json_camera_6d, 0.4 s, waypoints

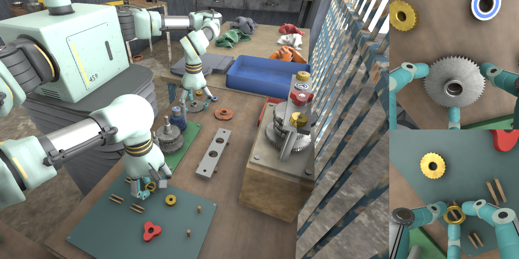R -117 150 543, 2 75 66, -99 9 -7, 25, tips 0 -19 146, 18 10 146, -18 11 146. L -2 -104 842, 1 75 66, 97 16 -20, 77, tips 0 47 146, 40 -23 146, -41 -23 146. Base. Camera 494, -2 -75 -66
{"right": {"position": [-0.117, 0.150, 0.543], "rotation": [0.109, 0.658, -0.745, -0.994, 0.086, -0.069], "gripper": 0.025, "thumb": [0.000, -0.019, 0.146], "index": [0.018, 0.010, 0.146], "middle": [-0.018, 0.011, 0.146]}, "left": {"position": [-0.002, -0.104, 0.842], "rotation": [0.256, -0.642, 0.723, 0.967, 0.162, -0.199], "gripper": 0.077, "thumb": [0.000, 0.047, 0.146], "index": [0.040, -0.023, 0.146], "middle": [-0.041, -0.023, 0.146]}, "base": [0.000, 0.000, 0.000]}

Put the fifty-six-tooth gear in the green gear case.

{"right": {"position": [-0.128, 0.115, 0.510], "rotation": [-0.011, 0.664, -0.748, -1.000, 0.006, 0.020], "gripper": 0.010, "thumb": [0.000, -0.001, 0.137], "index": [-0.006, -0.003, 0.132], "middle": [0.006, -0.003, 0.132]}, "left": {"position": [-0.005, -0.144, 0.799], "rotation": [0.256, -0.641, 0.723, 0.966, 0.156, -0.204], "gripper": 0.062, "thumb": [0.000, 0.028, 0.142], "index": [0.016, -0.010, 0.140], "middle": [-0.016, -0.008, 0.140]}, "base": [0.000, 0.000, 0.000]}
